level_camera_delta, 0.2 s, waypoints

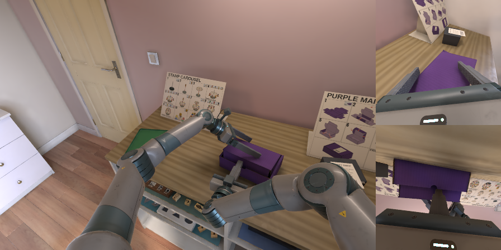R 150 671 555, 48 15 87, -88 0 48, 0. L 223 656 637, 81 56 -14, 0 -25 -97, 127. Base. Camera 755, -6 62 78, 99 10 0

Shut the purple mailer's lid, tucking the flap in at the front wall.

R501497500501500500501 L499507499501500502499 B500500500
